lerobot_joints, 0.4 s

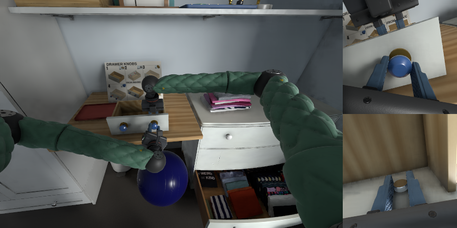R joints 92 37 -96 106 -90 85 77, 754 -93 67, 0 0 -100, -15 -99 0, 22. L joints 86 21 -116 124 -17 -99 -101, 691 -83 65, 99 -15 0, -13 -85 -52, 37. Torso joints 605. Base. Camera 149 -25 533, 78 -22 -58, -27 -96 0
{"right_j1.pos": 92.3, "right_j2.pos": 37.2, "right_j3.pos": -95.5, "right_j4.pos": 105.5, "right_j5.pos": -89.8, "right_j6.pos": 85.3, "right_j7.pos": 76.9, "right_grip.pos": 20, "left_j1.pos": 86.1, "left_j2.pos": 20.6, "left_j3.pos": -116.4, "left_j4.pos": 124.2, "left_j5.pos": -17.1, "left_j6.pos": -99.0, "left_j7.pos": -100.7, "left_grip.pos": 34, "t1.pos": 604.8, "forward.pos": 0.0, "left.pos": 0.0, "turn_left.pos": 0.0}

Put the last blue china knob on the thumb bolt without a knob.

{"right_j1.pos": 92.4, "right_j2.pos": 37.2, "right_j3.pos": -95.5, "right_j4.pos": 105.6, "right_j5.pos": -89.6, "right_j6.pos": 85.5, "right_j7.pos": 76.8, "right_grip.pos": 0, "left_j1.pos": 99.3, "left_j2.pos": 12.6, "left_j3.pos": -129.1, "left_j4.pos": 124.2, "left_j5.pos": -6.5, "left_j6.pos": -102.0, "left_j7.pos": -133.0, "left_grip.pos": 25, "t1.pos": 602.5, "forward.pos": 0.0, "left.pos": 0.1, "turn_left.pos": 0.0}
